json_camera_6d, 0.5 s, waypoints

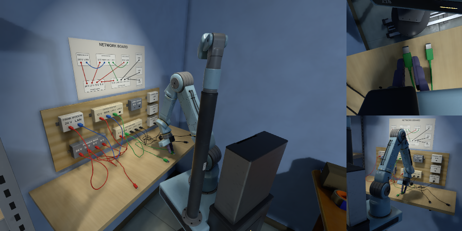R -11 230 1047, 28 95 9, -60 25 -76, 15. Base. Camera 1496, 6 -93 -36
{"arm": {"position": [-0.011, 0.230, 1.047], "rotation": [0.747, -0.160, -0.646, -0.602, 0.250, -0.758], "gripper": 0.015}, "base": [0.000, 0.000, 0.000]}

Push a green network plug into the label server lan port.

{"arm": {"position": [0.003, 0.118, 1.002], "rotation": [0.879, -0.239, -0.413, -0.331, 0.317, -0.889], "gripper": 0.000}, "base": [0.000, 0.000, 0.000]}
